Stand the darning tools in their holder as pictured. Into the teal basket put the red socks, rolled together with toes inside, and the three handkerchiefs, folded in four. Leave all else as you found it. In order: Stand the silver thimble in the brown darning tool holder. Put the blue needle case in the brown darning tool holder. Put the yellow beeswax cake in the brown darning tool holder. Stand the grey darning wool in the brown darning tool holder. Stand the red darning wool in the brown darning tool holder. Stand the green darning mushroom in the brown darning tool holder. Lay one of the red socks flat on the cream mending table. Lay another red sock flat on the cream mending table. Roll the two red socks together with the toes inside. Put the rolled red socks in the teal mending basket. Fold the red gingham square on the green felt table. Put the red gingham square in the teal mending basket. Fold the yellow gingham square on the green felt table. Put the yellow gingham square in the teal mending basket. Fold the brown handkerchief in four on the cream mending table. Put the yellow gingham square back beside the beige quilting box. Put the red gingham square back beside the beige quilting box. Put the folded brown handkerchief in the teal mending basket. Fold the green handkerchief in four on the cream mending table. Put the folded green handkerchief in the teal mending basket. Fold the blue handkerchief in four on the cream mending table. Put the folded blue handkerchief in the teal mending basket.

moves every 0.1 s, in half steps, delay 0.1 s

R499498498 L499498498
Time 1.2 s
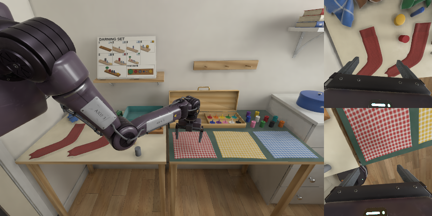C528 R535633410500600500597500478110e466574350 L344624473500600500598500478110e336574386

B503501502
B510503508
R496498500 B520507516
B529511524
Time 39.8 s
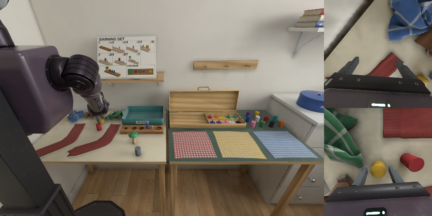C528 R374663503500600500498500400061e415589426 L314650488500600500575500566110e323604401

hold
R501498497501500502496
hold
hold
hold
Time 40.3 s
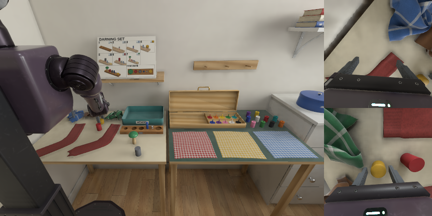C528 R374663503500600500498500400061e415589425 L314650488500600500575500566110e323604401

R502498496500500500496
R502498496500500500496
R502498496500500500496
R501498497500500500496
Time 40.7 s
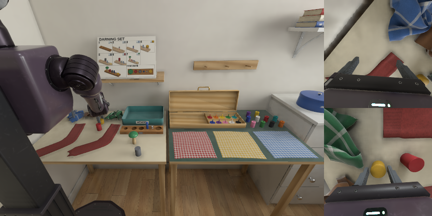C528 R374663503500600500498500400051e415589425 L314650488500600500575500566110e323604401

R501498497500500500496
R502498499500500500496
R503498498500500500496
R501496497500500500496
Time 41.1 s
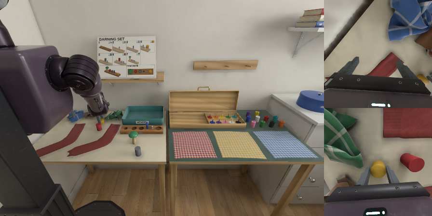C528 R374663503500600500498500400043e415589425 L314650488500600500575500566110e323604401

R501498497500500500496
hold
R502498496500500500496
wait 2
R507480496
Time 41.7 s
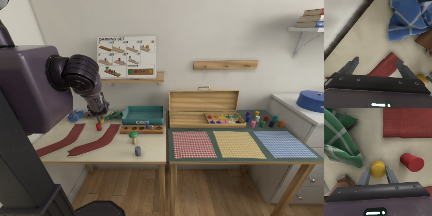C528 R374663503500600500498500400043e415589425 L314650488500600500575500566110e323604401

R514464492500500500505
R524464486
R537470480
R548474474
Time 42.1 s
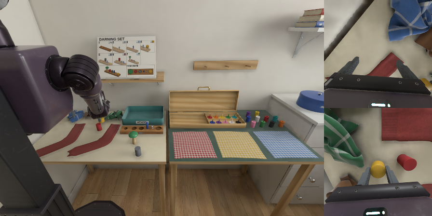C528 R376657502500600500498500400042e416592422 L314650488500600500575500566110e323604401

R553480471500500500500
R558484468
R561486466
R565486464
